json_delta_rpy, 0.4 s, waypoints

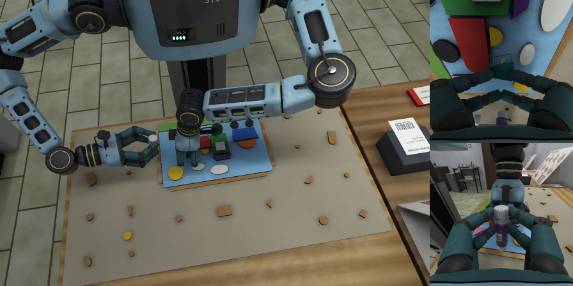R 292 -165 112, -16 97 -17, 99 16 0, 16, tips 18 -16 131, 19 17 130, -19 17 131, -19 -16 130. L 293 -88 28, 0 -18 -98, 100 -1 0, 22, tips 19 19 108, 19 -19 109, -19 -7 108, -19 6 109. Base. Camera 723 -53 805, -50 7 -86, 17 99 -2

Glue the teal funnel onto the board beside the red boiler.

{"right": {"position": {"x": 0.1, "y": 0.2, "z": 0.0}, "rotation": {"roll": -0.1, "pitch": 0.0, "yaw": 0.0}, "grip": 0.01, "thumb": {"thumb_x": -0.1, "thumb_y": 23.0, "thumb_z": -11.0}, "index": {"index_x": 1.0, "index_y": -34.0, "index_z": -20.0}, "middle": {"middle_x": 1.0, "middle_y": -37.1, "middle_z": -24.0}, "ring": {"ring_x": 1.0, "ring_y": 35.9, "ring_z": -23.0}}, "left": {"position": {"x": 0.3, "y": 1.6, "z": -6.7}, "rotation": {"roll": 1.4, "pitch": 0.1, "yaw": -0.1}, "grip": 0.07, "thumb": {"thumb_x": 0.0, "thumb_y": -1.8, "thumb_z": -0.9}, "index": {"index_x": 0.0, "index_y": 2.4, "index_z": -1.2}, "middle": {"middle_x": 0.0, "middle_y": 2.7, "middle_z": -1.6}, "ring": {"ring_x": 0.0, "ring_y": -2.7, "ring_z": -1.6}}, "base": {"forward": -0.1, "left": 0.0, "turn_left": 0.0}}
